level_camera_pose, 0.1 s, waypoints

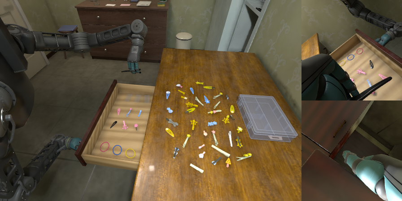R -310 704 429, 71 -70 -11, 69 71 -12, 0, tips 65 95 80, 23 80 105, 5 84 111, -13 78 105. L -104 503 772, 0 100 0, 24 0 97, 7, tips 16 -33 124, 22 -55 126, 5 -55 126, -12 -50 122. Base. Camera 1355, -1 69 72, 100 2 0
R423676357571430489569571488000t500500500i500500500m500500500r500500500 L474626443500600500524500597007t500500500i500500500m500500500r500500500 B500500500

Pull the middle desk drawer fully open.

R415676359570430489569571489001i500499499m500499500r500496500 L474626443500600501523499597000t500486495i499509497m500502499r500502499
